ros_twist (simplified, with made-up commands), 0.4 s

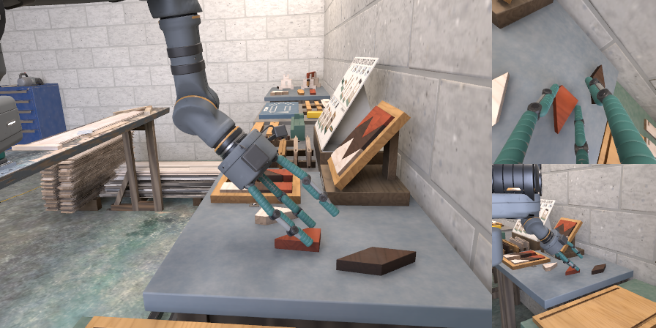R 645 6 43, 63 -34 -70, 61 -33 72, 65. Base. Camera 385 -559 338, 22 93 -28, 97 -25 -4

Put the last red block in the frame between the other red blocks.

twist: {linear: {x: 0.000, y: 0.001, z: 0.020}, angular: {x: 0.00, y: 0.00, z: 0.00}}
gripper: {position: 0.061}
cmd_vel: {linear: {x: 0.000, y: 0.000}, angular: {z: 0.000}}
